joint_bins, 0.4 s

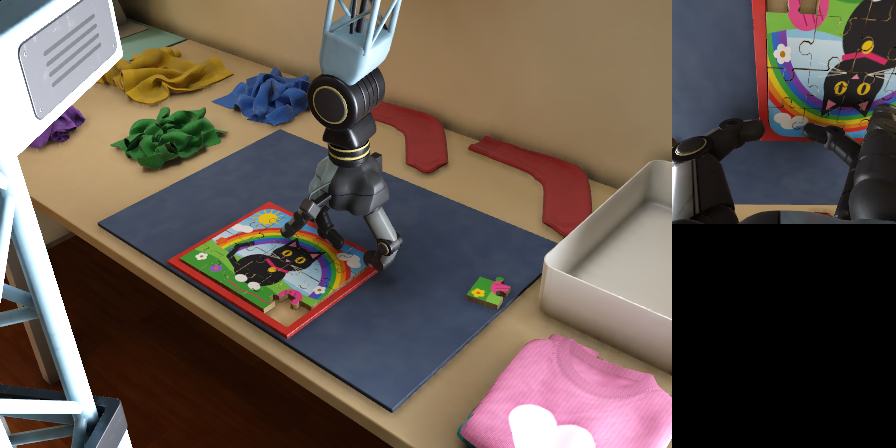R joints 42 77 15 106 -106 14 10, 535 -247 796, 3 0 -100, 53 85 2, 47, tips 0 -36 158, 30 118 163, 0 34 160, -30 116 165. Torso joints 809. Camera -423 -435 1520, 81 18 -56, 19 -98 -4

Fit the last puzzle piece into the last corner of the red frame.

141 122 124 124 173 124 141 79 128 128 128 128 131 125 128 128 128 128 132 124 128
